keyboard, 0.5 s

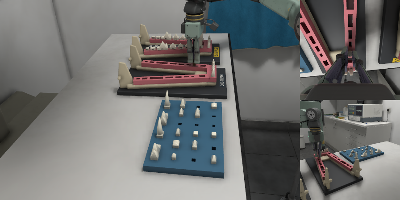R 140 451 1035, 0 100 0, 33 0 94, 11. Camera 538, -4 52 85, 100 7 0

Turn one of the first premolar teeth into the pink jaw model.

> f11 x3
